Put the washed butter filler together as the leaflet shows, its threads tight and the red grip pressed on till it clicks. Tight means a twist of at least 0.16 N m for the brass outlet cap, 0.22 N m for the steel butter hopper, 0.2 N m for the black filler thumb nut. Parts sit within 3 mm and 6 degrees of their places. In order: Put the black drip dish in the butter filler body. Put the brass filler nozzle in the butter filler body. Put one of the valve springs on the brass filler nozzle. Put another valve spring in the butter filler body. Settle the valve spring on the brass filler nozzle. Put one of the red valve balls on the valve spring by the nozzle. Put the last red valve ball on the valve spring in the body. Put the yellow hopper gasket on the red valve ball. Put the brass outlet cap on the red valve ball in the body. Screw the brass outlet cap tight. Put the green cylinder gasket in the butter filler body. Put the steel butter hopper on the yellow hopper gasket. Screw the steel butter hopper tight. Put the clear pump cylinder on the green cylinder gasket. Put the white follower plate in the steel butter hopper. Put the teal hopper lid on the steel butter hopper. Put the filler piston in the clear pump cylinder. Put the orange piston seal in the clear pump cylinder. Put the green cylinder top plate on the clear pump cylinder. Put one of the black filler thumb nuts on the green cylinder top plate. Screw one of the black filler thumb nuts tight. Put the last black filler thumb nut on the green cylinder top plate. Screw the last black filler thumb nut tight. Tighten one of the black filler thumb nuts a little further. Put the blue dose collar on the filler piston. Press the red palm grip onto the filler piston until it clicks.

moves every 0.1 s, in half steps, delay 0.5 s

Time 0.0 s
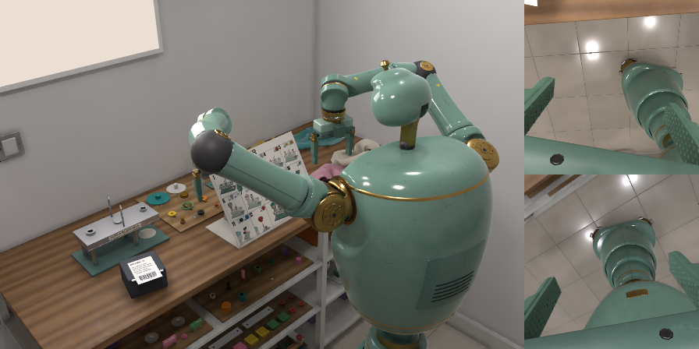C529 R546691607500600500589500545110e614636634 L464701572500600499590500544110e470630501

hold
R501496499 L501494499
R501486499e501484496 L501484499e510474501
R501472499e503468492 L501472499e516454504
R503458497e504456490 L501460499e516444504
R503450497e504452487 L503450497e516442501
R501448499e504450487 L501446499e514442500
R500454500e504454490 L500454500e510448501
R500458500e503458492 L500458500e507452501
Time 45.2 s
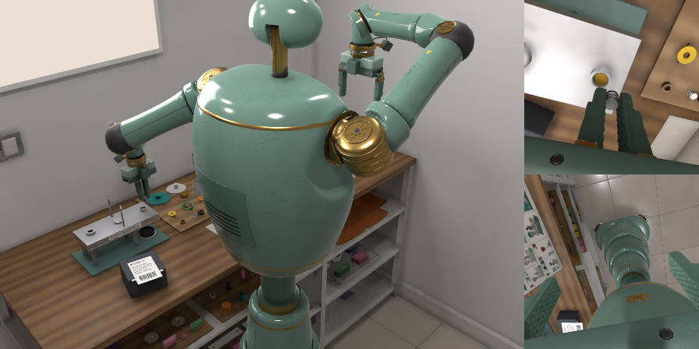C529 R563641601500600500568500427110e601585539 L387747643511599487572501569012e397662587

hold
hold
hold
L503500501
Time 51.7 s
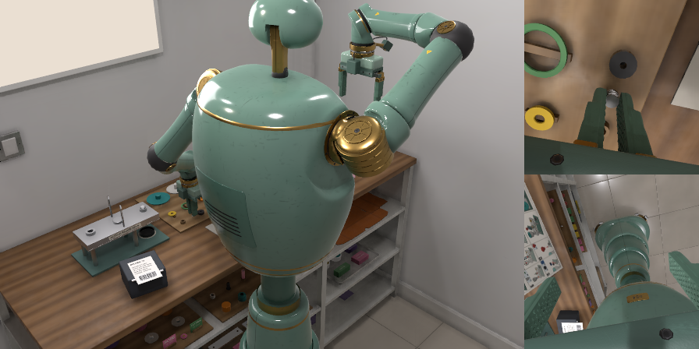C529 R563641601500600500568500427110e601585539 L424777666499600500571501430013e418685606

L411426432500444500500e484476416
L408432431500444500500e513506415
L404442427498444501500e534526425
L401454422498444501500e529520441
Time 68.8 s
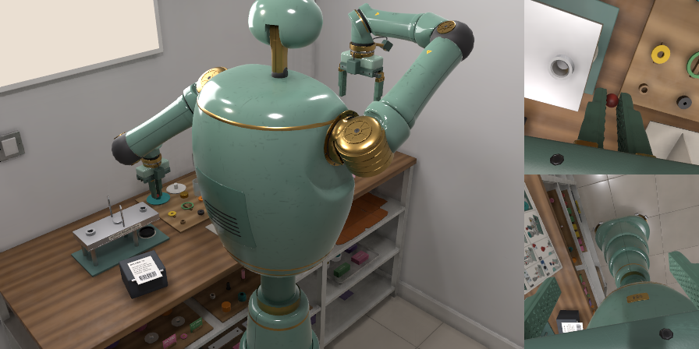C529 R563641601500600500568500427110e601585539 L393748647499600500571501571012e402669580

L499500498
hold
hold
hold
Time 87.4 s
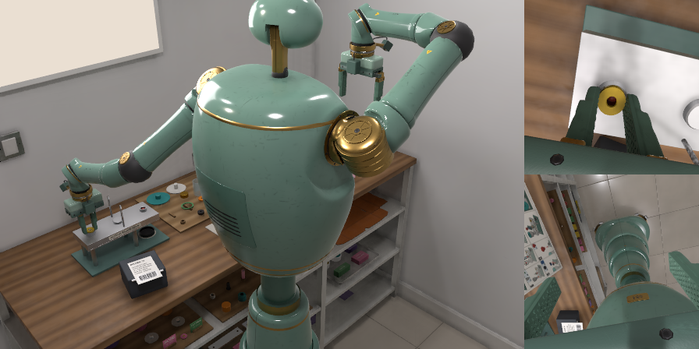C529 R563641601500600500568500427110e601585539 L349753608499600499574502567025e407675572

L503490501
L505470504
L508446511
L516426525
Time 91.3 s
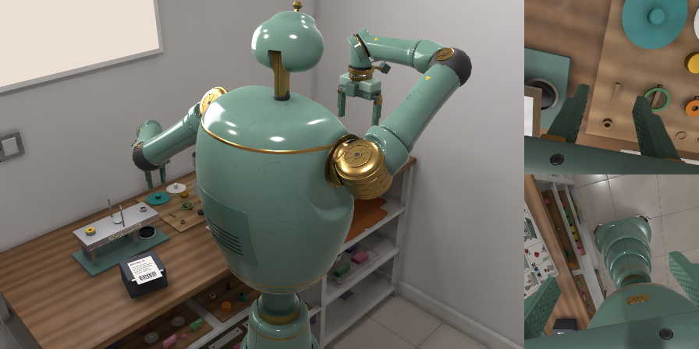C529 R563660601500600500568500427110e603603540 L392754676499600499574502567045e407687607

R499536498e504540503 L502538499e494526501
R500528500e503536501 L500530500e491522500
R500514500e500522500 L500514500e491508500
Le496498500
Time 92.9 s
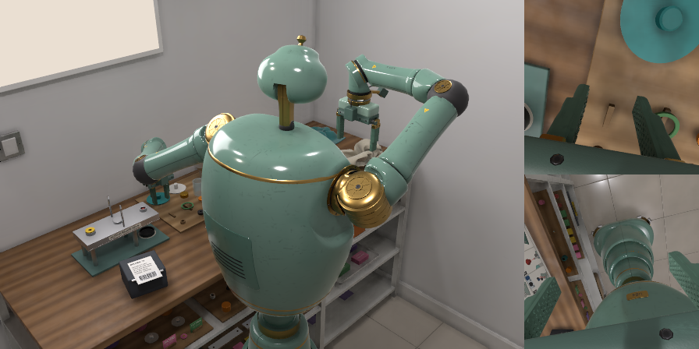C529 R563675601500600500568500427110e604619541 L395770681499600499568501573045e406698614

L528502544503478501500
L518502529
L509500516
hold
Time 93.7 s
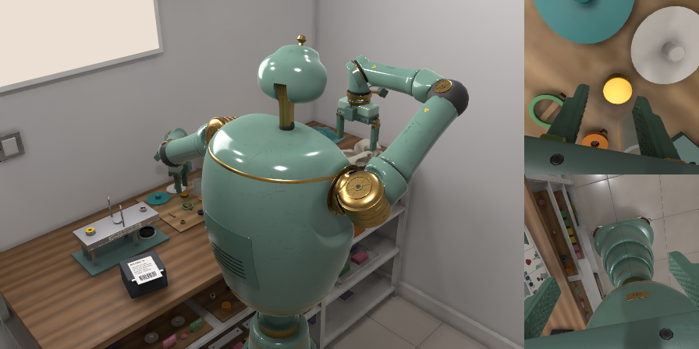C529 R563675601500600500568500427110e604619541 L410773705499600499530501595045e421697637

L502528499
L500534500
L500530500
L500522500
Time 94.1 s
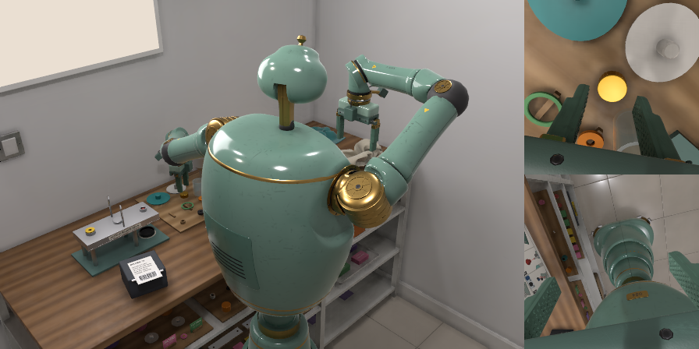C529 R563675601500600500568500427110e604619541 L411773706499600499531501595045e422697638

L500514500
L499508498
hold
hold
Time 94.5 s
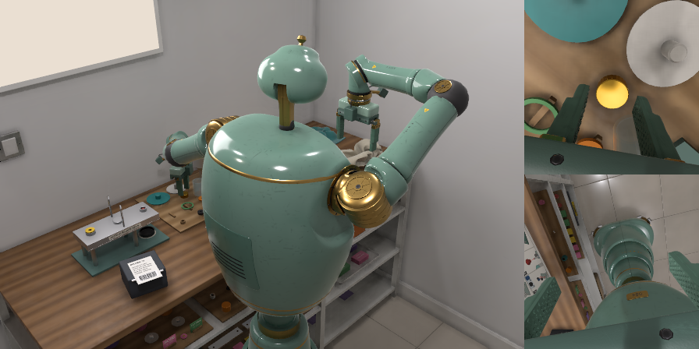C529 R563675601500600500568500427110e604619541 L411779706499600499531501595045e426700640

hold
L500498500500500500480
hold
hold
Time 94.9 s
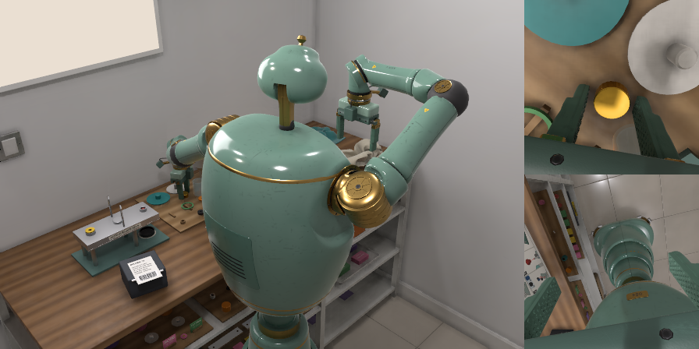C529 R563675601500600500568500427110e604619541 L411782706499600499531501595045e428700641

hold
L498492492500498500500
L493478483500492500500
L487464464500484500504e442500443
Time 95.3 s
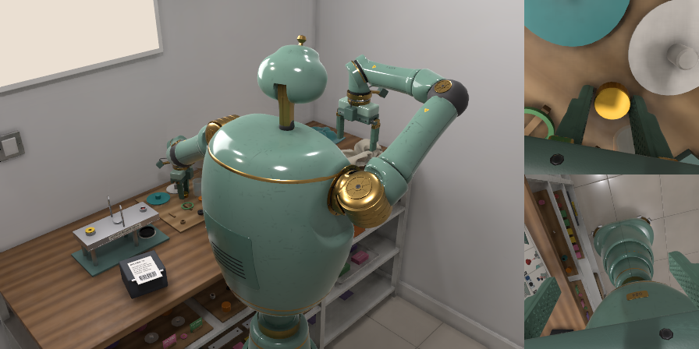C529 R563675601500600500568500427110e604619541 L411782706499600499531501595033e428700641

L478452439500478500500e428502418
L468444415499470498500e423496401
L460438401499464498500
L455436392499462498500
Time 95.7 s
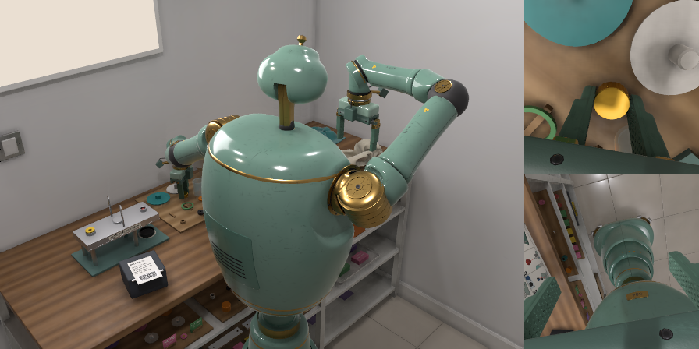C529 R563675601500600500568500427110e604619541 L411781705499600499529501596033e427700640

L456436390497460499500
L455438388497460499500e469496389
L455444388497460499500e492518388
L455454388499460498500e506526394
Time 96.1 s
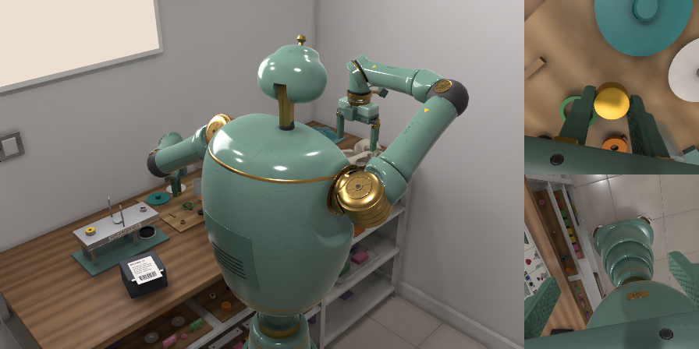C529 R563675601500600500568500427110e604619541 L404768689499600500508500600033e409699618

L456466390497462499500e511518403
L460480401497468499500e509504416
L469490421498476501500e515510435
L480500447498484501500e520522462
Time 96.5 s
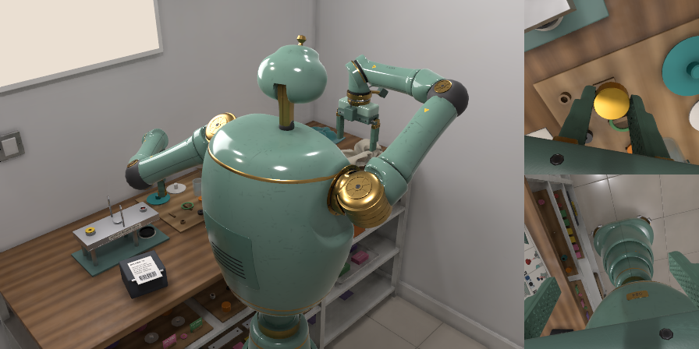C529 R563675601500600500568500427110e604619541 L395755665499600500479499598033e402698593

L493512474
L499516494499498498500
hold
hold
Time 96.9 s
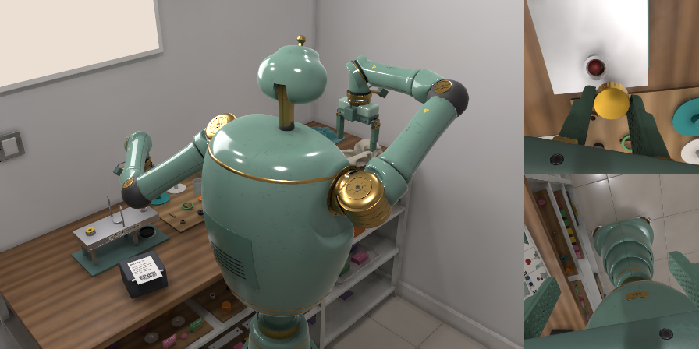C529 R563675601500600500568500427110e604619541 L388749647499600500458499591033e403700578

hold
hold
L499504498
L499506498
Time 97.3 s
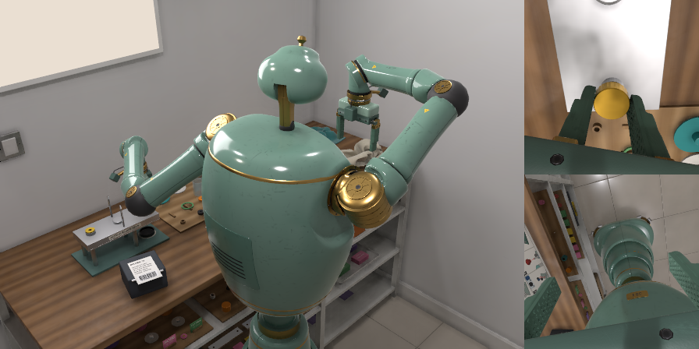C529 R563675601500600500568500427110e604619541 L386751642499600500454500589033e406704573

L499508498
L499508498
L500508500
L500508500
hold
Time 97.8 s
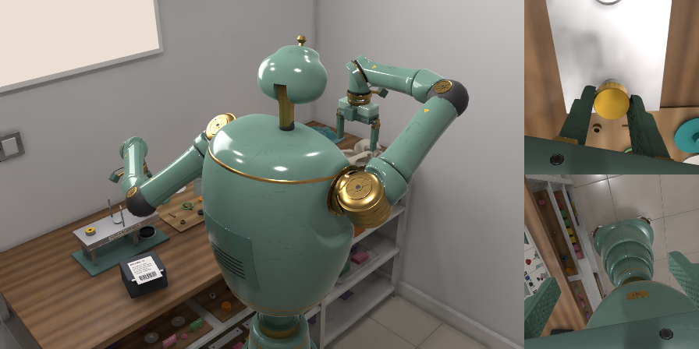C529 R563675601500600500568500427110e604619541 L386752642499600500454500589033e407704573

L499502498
hold
hold
L501502497500548500500e508510502
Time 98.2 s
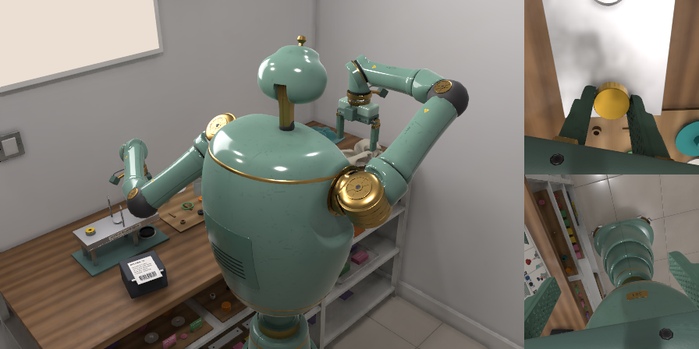C529 R563675601500600500568500427110e604619541 L386754642499600500454500589033e408705574

L501502497500596500500
L501502497500618500500e511516503
L501502497500620500500
L501502497500620500500e511516503
L501502497500620500500
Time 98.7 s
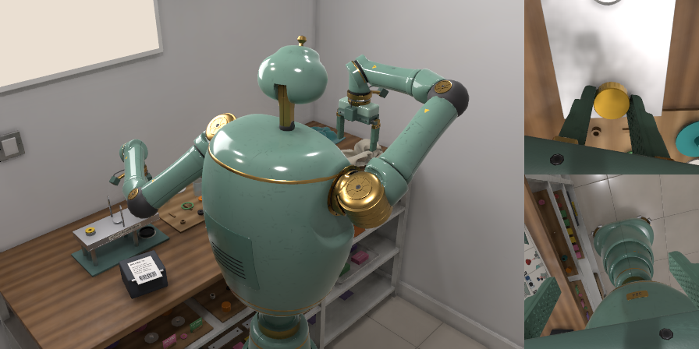C529 R563675601500600500568500427110e604619541 L386754642499600500457500590033e408705574

L501502497500620500500e512516505
L501502497500618500500
L499502498500620500500e512514505
L499502498500620500500
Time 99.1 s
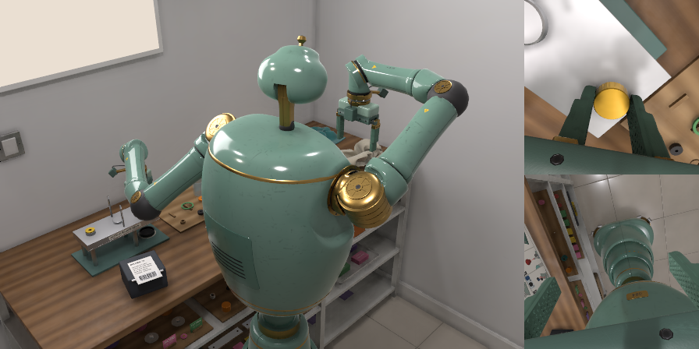C529 R563675601500600500568500427110e604619541 L386754642499600499549501587033e410709575

L499502498500620500500e513514507
L499502498500618500500
L499502498500618500500e513516507
L499504498501620502500
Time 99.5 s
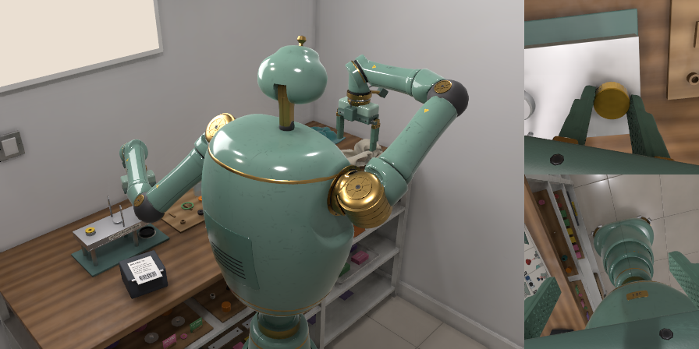C529 R563675601500600500568500427110e604619541 L386754642499600500598501519033e412711576

L499504498501620502500e513516507
L499504498500620500500
L499504498500618500500e513512507
L499504498501618502500
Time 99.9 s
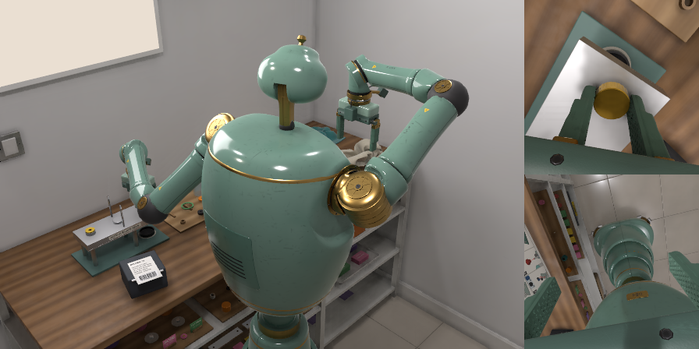C529 R563675601500600500568500427110e604619541 L386754642499600499584500446033e413713577

L499504498501618502500e514514508
L499502498500620500500e499502498
L502502499500620500500
L501502497500620500500
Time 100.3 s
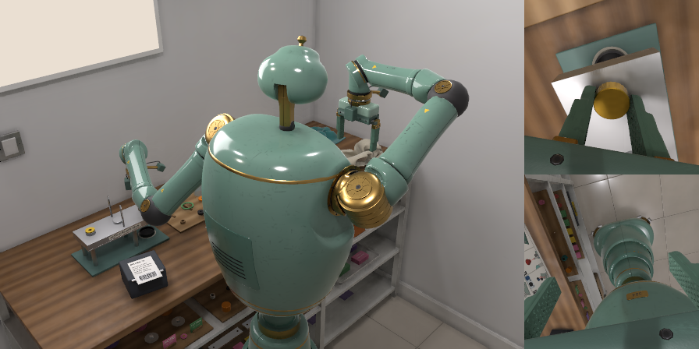C529 R563675601500600500568500427110e604619541 L386754642499600500512500401033e415715578

L501502497500618500500
L501502497500610500500e510510506
L501502497500570500500
L501502497500528500500
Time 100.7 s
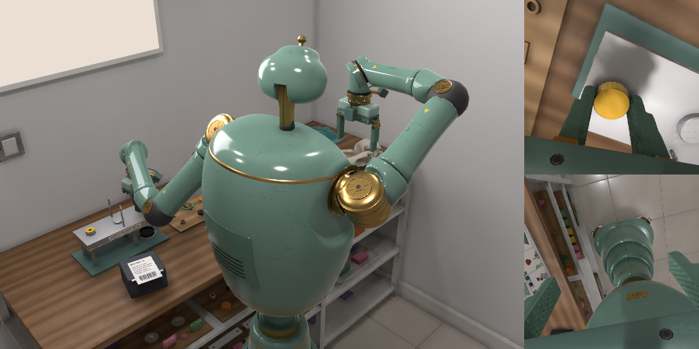C529 R563675601500600500568500427110e604619541 L386754642499600500432499427033e416717579

hold
hold
L500498500500500500500
hold
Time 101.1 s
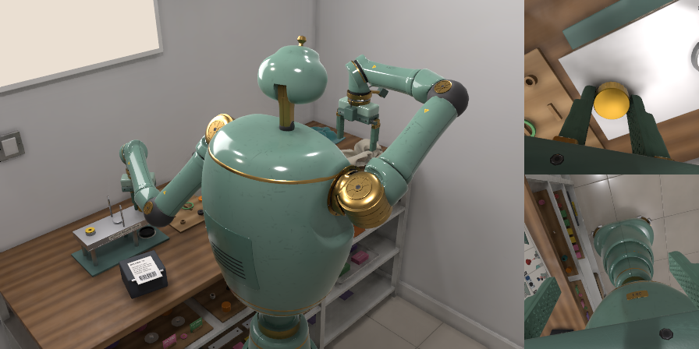C529 R563675601500600500568500427110e604619541 L386754642499600500400499502033e417718580

hold
hold
L500500500500500500510
L500500500500500500509
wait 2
L499498498500496500500
L501498497500460500500
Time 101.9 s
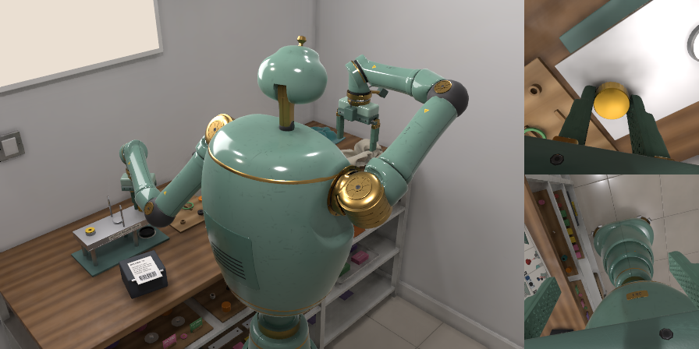C529 R563675601500600500568500427110e604619541 L386754642499600500400499505033e417718580

L501500497500412500500e493492492
L499500498500386500500
L499500498499380498500e490490494
L499498498499380498500
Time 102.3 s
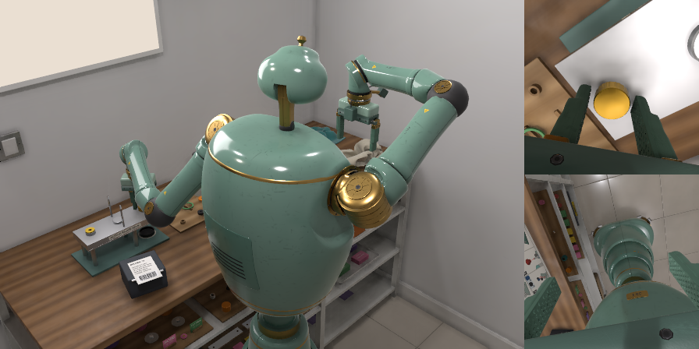C529 R563675601500600500568500427110e604619541 L386754642499600500400499504042e417718580

L500498500500380500500e492490493
L500498500500380500500
L502500499499380498500e493490495
L500500500499380498500
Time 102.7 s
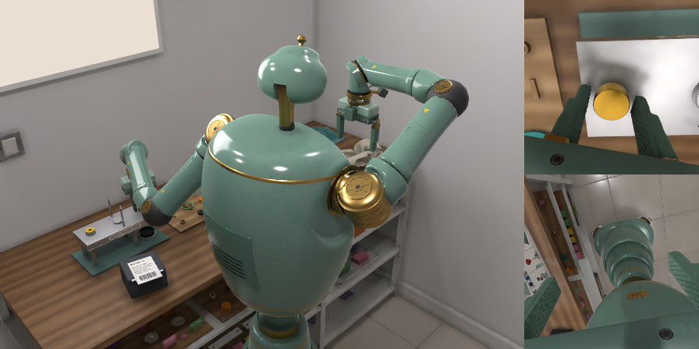C529 R563675601500600500568500427110e604619541 L386754642499600500424499435042e415716578

L500500500500380500500e493490495
L500498500500380500500e493492495
L500498500499380498500
L500500500499380498500e491488496
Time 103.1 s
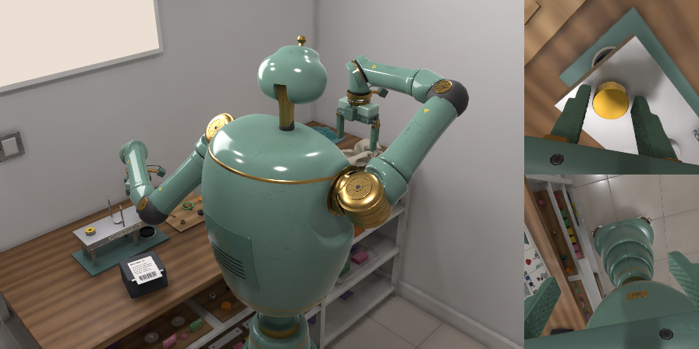C529 R563675601500600500568500427110e604619541 L386754642499600500502500400042e413713576

L500500500500378500500
L500500500500378500500e493490495
L499498498499380498500
L501498497499380498500e493490495
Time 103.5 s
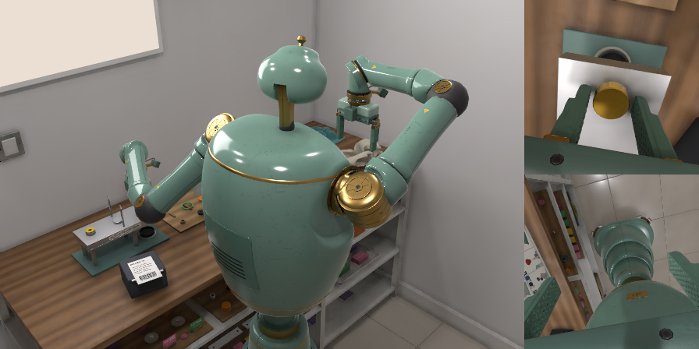C529 R563675601500600500568500427110e604619541 L386754642499600500579500438042e411710575

L500498500500380500500
L500500500500380500500e495490496
L500500500500380500500
L502500499502380499500e494490497
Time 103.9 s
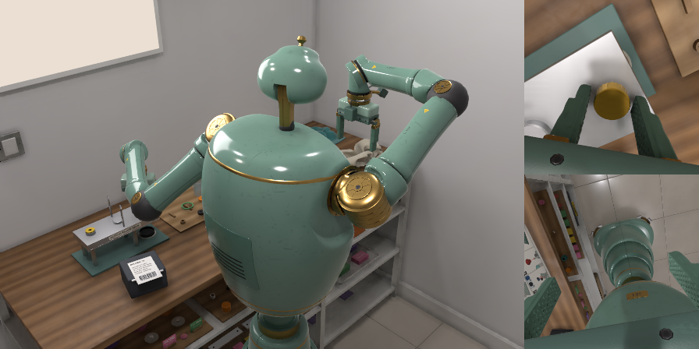C529 R563675601500600500568500427110e604619541 L386754642499600499597501522042e409708574

L500498500502380499500
L500498500499380498500e494490497
L500500500499382498500
L500500500500418500500
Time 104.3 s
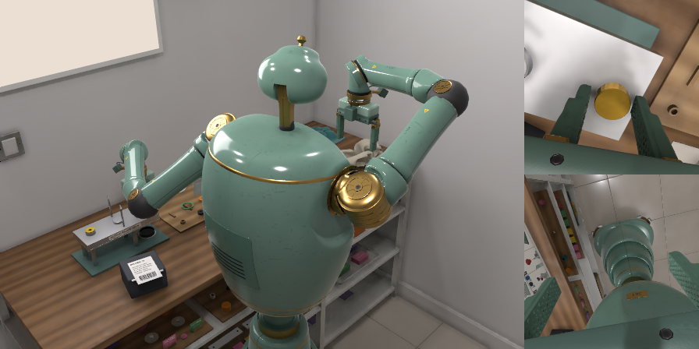C529 R563675601500600500568500427110e604619541 L386754642499600499544501590042e407705573

hold
L500498500500494500500
hold
hold
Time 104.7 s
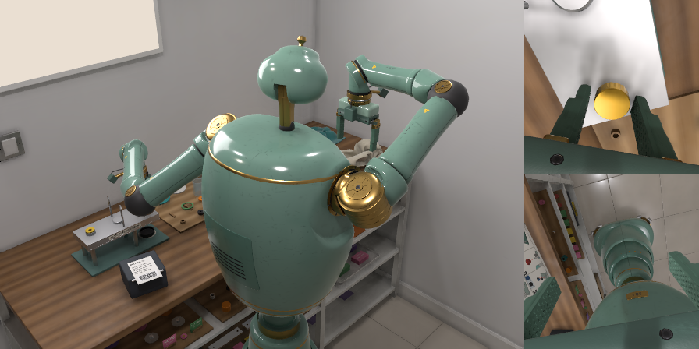C529 R563675601500600500568500427110e604619541 L386754642499600499459500591042e406702573

hold
hold
L501500497500500500484
hold
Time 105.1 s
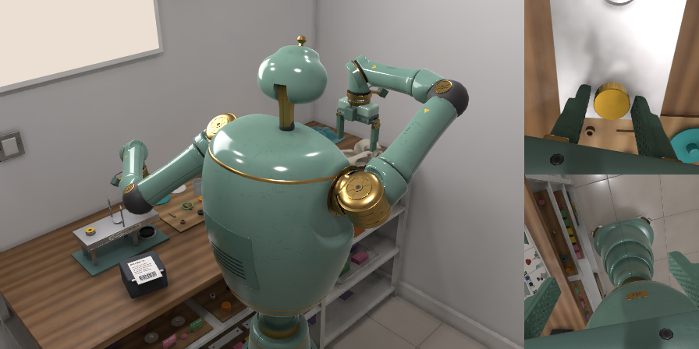C529 R563675601500600500568500427110e604619541 L386754642499600499446500584042e405701573

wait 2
L500500500500518500500e504508500
L500500500500560500504
L500500500500596500500e510514501
L501500497502610499500
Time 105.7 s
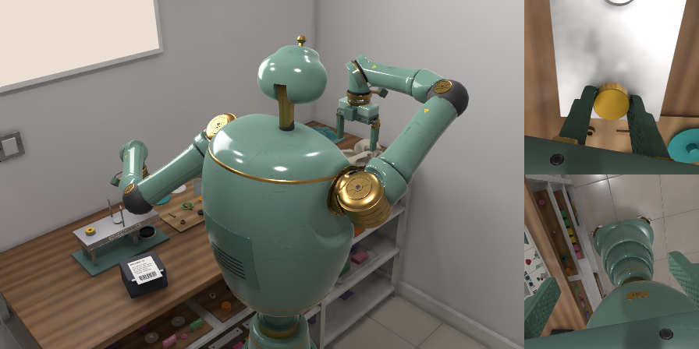C529 R563675601500600500568500427110e604619541 L386754642499600499446500584033e405701573

L501500497502614499500e510516501
L501500497501614502500
L501500497501614502500e510514501
L501500497500612500500
